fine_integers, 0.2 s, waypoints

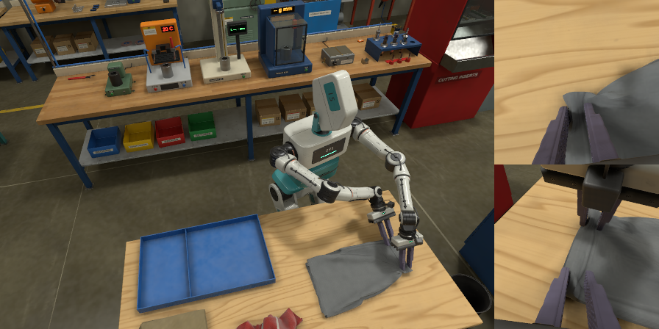R 584 81 22, 73 -9 -68, -11 -99 1, 23. L 711 47 21, 41 -11 -91, -25 -97 1, 24. Base. Camera 975 -870 1386, -64 31 -70, 47 88 -4
58382,8066,2168,28263,-1536,12430,2323,71105,4732,2067,29863,-3710,6656,2383,0,0,0

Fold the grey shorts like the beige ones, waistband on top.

58387,8153,1677,28374,-1646,12367,1823,71144,4978,1584,29937,-3775,6672,1782,-1,-4,2
